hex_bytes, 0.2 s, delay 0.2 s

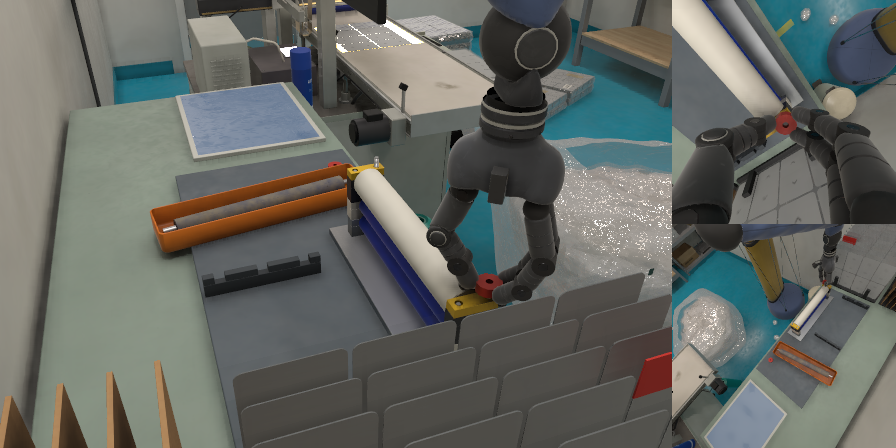R 161 412 524, 0 100 -1, 93 0 -37, 17, tips 0 -21 176, 15 19 177, -15 19 177. Base. Camera 1442, -1 54 84, 100 2 0

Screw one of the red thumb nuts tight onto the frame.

7FF7FE8057F8817C98FC2800800800800800800800800800800800800
